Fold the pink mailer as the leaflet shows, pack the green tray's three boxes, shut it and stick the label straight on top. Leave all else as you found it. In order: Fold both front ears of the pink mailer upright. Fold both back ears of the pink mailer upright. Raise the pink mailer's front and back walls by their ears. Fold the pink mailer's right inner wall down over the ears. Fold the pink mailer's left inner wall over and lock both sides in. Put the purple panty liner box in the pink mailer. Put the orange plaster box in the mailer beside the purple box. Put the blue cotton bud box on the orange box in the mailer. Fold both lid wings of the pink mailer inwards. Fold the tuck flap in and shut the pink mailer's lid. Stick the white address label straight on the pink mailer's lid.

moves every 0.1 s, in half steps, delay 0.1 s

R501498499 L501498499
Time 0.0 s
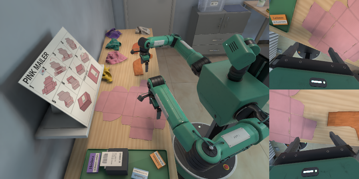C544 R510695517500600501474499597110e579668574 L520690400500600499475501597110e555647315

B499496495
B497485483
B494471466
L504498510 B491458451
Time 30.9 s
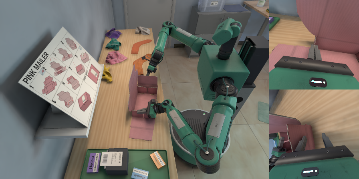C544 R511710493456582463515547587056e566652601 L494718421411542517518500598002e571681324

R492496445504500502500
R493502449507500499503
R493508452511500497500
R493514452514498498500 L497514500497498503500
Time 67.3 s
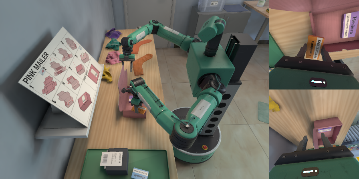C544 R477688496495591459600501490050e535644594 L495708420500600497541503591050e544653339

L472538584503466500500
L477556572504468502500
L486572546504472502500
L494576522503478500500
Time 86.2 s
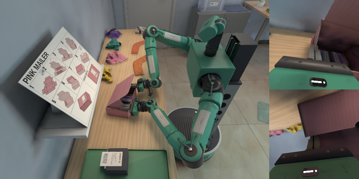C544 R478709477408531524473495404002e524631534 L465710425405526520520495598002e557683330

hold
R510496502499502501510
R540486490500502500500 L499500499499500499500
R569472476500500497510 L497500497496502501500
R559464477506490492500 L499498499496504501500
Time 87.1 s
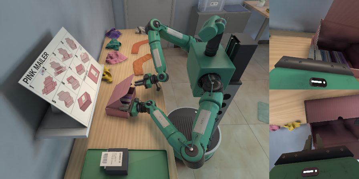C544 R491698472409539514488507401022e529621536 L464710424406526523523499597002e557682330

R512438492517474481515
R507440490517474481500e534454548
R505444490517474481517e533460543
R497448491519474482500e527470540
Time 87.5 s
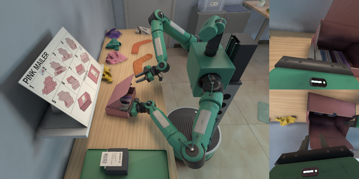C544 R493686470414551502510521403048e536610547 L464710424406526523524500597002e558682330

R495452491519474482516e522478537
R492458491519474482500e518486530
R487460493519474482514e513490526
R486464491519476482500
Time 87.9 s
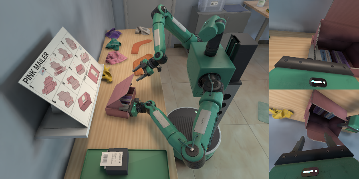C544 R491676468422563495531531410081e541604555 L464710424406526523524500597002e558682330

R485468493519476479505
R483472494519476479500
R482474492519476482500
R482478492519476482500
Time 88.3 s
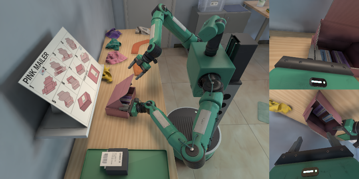C544 R488670466433574492549537421089e542603558 L464710424406526523524500597002e558682330

R482480492520474481500
R482484492520474481500
R480490494520476481500
R478494491520476481500
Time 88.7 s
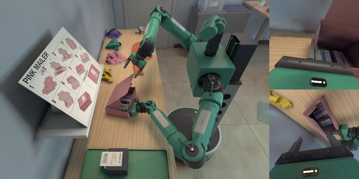C544 R483666463448585493571538440089e539606557 L464710424406526523524500597002e558682330

R478500488519478479500
R475506485520478481500
R474512484519476482500
R472522482519476482500
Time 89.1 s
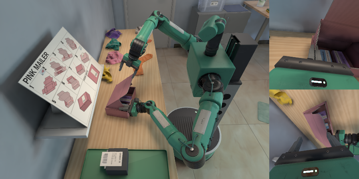C544 R477667460463593499585534459089e534612549 L464710424406526523524500597002e558682330

R474530481519478482500
R488534481515484486500
R503536486509492492500
R517538492 L501498501
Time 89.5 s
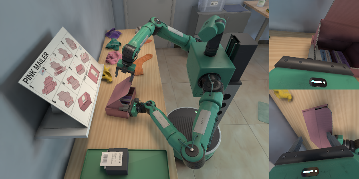C544 R473673456474596506593526476089e530619537 L464710424406526524525500597002e558682330

R521542496
R516546499
R508548500
R499550501501500504500
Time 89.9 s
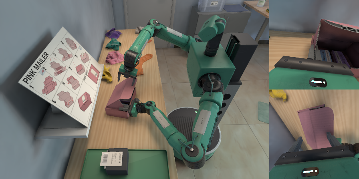C544 R476682455475597506594526476089e528622537 L464711424406525524524500597002e558682330

R493550504501500507495e494514494
R486546505501500513500
R481542507502500514477
R489530505501500510500
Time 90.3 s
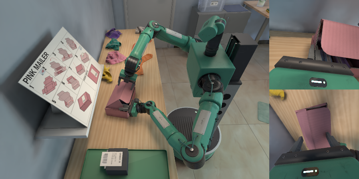C544 R474691455471595507593530477084e527624536 L464711424406525523524500597002e558683330

R493514504500500506481
R497506503
R499506501500500500489
R497506503
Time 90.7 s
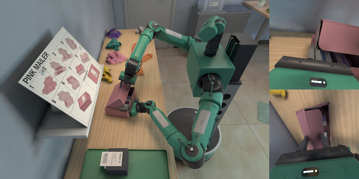C544 R471694456466594508591535477036e526625536 L464711424406525523523500597002e557682330

R500508500499500499497
hold
R501510501
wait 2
R496508501499500499492
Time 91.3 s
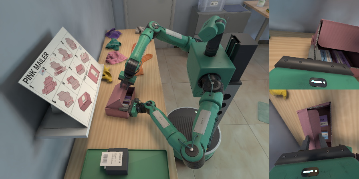C544 R471694456466594509591535478033e526625536 L464711424406525523524500597002e557683330

R491506503 L503496503501502499512
R494508503 L503496503
hold
hold
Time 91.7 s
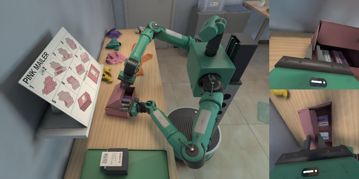C544 R470694456466594509591535478026e526626535 L464710425406525523524500597014e558682330

hold
hold
R501500501500500500500
hold
hold
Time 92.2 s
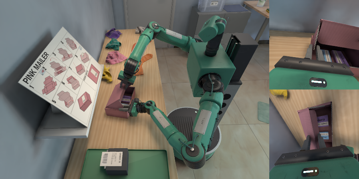C544 R470694456466594510591535478026e526626535 L464710424406526524524500597014e558682330

hold
L503496503
R500502503497500500500
R498508504496500498500
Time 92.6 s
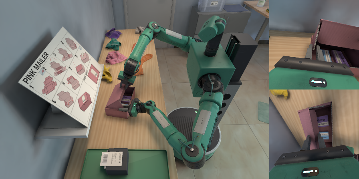C544 R470694456466594510591535478026e526625535 L464710424406526524524500597014e558682330

R498510504496500498500 L526492498
L564482489
R501516504498500507500 L569480474493502496500
R508528500502502520500 L539488460481510488500
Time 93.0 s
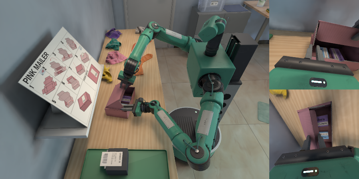C544 R470694456466594508591535478026e526626536 L473708422406526524525500597014e562681327

R511536500506502530500 L510494455472516482503
R514538500506500533500 L500494453471516481500
R514536500506500533500 L498494458472516479507
R514534500506500533500 L498494460474516478500
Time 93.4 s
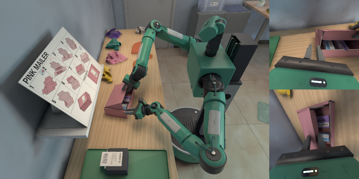C544 R472701455446583513581555480026e528622533 L475707412414543526536515592024e573674322

R511526500504500524500 L497494462472514477507
L497496465471514478500
R503504503500500503500 L497498470471516478507
L496498473472516477500
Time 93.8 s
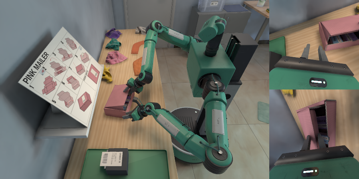C544 R474705455435574515572567482026e530620528 L474706404425561524549527583038e577670320

L496500473472514477507
Re497504500 L495500474472514477500e471482511
L495500477472512477506
L495500480471512478500
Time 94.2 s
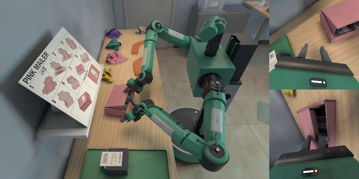C544 R474705455434574515572567482026e530620527 L472706397440578518563533571051e573667322

L495502480472514477506
L495500480472514477500
L495498483472512477503
L495500486472512477500
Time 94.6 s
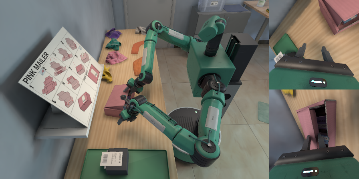C544 R474705455434574515572567482026e530620527 L471707393456589505575534556060e564664325

L496498487472512477500
L498498486472512477500
L496496484474512475500
L495496486474512475500
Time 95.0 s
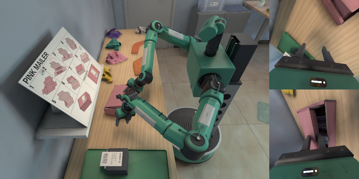C544 R474705455434574515572567482026e530620527 L470707389472596490586530542060e554661331

L495496486472514477500e454478536
L493496484472514477500
L493494481474512475500
L493496481474512475500
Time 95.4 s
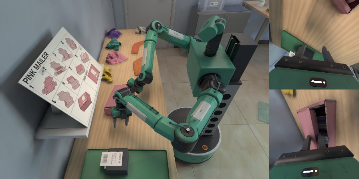C544 R474705455434574515572567482026e530620527 L468706385488595472594520528060e545656338

L492496480472514477500
L491496479472514477500e464484537
L491496476474512475500e466468540
L489496474474512475500e468458544
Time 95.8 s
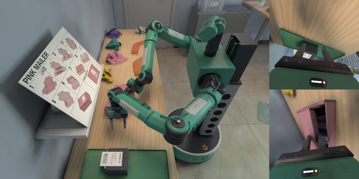C544 R474705455434574515572567482026e530620527 L466706380502589454599506515060e538654345

L488496470474514475500e471462544
L485498467474514475500
L484498466474514475500
L481500463474514475500
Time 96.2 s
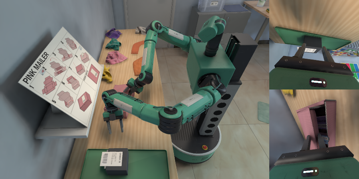C544 R474705455434574515572567482026e530620527 L462706373513577437599489506060e532646354

L480502458475514477500
L478504457475514477500
L476504454474516475500
L476504451474516475500e474508536
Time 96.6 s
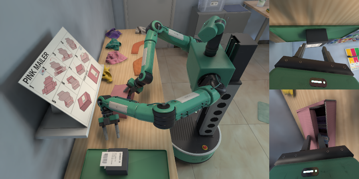C544 R474705455434574515572567482026e530620527 L457707364518560422596471499060e526647361

L473506448474514475500
L470508445475514477500
L469510444475516477500
L466510441474516475500
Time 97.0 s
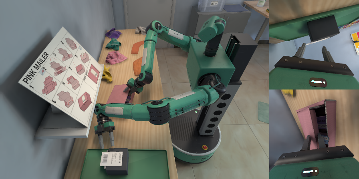C544 R474705455434574515572567482026e530620527 L450709352519541411588453497060e521650367

L473510454479512481500
L489504480
L500498497
L501496501500502500500
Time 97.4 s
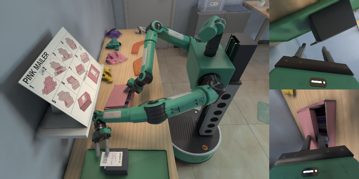C544 R474705455434574515572567482026e530620527 L446711344517528405582443497060e518655371

hold
hold
R510502502496500484504 L513506502
R516506502494500470517 L524514502
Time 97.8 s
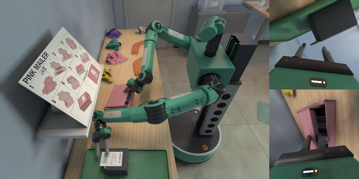C544 R474705455435575515572566482026e530620527 L446711344516528405582443497060e518655371

R518508502491498464500 L531510501
R517506500492498466512 L528502501
R518504499492500466500 L516488502
R516500499491500467507e485528517 L500476500500500500481
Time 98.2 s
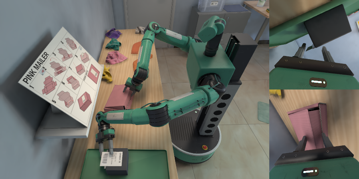C544 R477707455456589510587545479055e527625533 L451713344516528405582443496060e521654367

R516506499491500467500 L491470503
R513510499491500470505 L494472503500500500467
R511518500493500479500 L497482503
R508522500497500489500 L500492500500500500489
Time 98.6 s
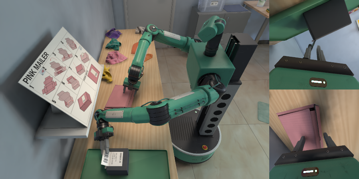C544 R480708454477597504595523477068e524631537 L449708344515528405582443496017e521652367

R507524502499500490500 L501498501
R507524502497500491504 L501498501500500500493
R506522500499500493500
R506520500499500493500
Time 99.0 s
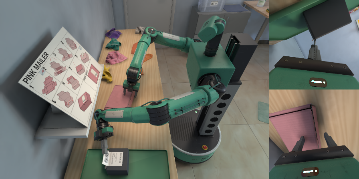C544 R481713454484599503596516477072e522636538 L449708344516528405582442496000e521651367

R506512500
hold
hold
R504484502499500499500 L508474503
R500466506496500498492 L516450502
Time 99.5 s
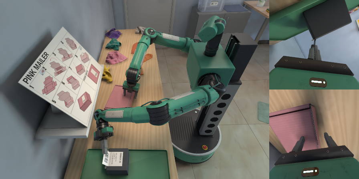C544 R481715454486599503596515477072e521637537 L449708344516528405582442496000e521652367

R487464521483500500500 L527438502
R474480536473498501483 L534436504
R466490543467498501500 L538440508499506501500
R465494542467498501474 L539448512499512499500
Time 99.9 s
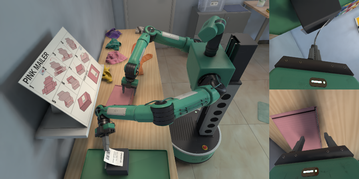C544 R478709457486599492597511477072e522637547 L454696344515528405582443496000e526644362

R466494540467498501500 L528466521499522499500
R468494539467498501487 L509484530499532499500e520476486
R465494542467498501500 L498494538499536499500e514480492
R466494543467498501491 L493496539499536499500e513484493
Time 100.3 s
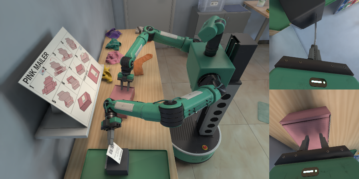C544 R470708466487594468597506476037e522646566 L459689348499528404580442483000e533637356

R468492542467498501500 L493496539499536499500
R469492540469498502500 L495498541499538499500
R482494525480500502500 L495496541499538499500e516508476
L495498541499538499500e516520471
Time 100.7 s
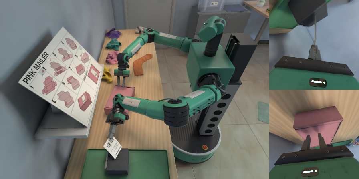C544 R463707474487583446597500477028e525657580 L457689357473527408571441462000e537634353

R501498499 L496498540500536497500e518526469
L496498540499536499500e518534469
L496496542497538500500e521536467
L496496545499538499500e521534469
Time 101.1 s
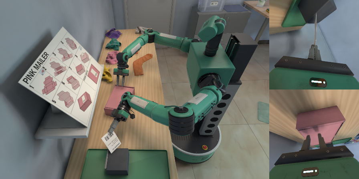C544 R462707475487581444597500477028e526658582 L456689366449527418557439444000e542639345

L496496545499538499500e521530472
L496496545497538500500e522534471
L497496544497538500500e523532472
L499496545499538501500
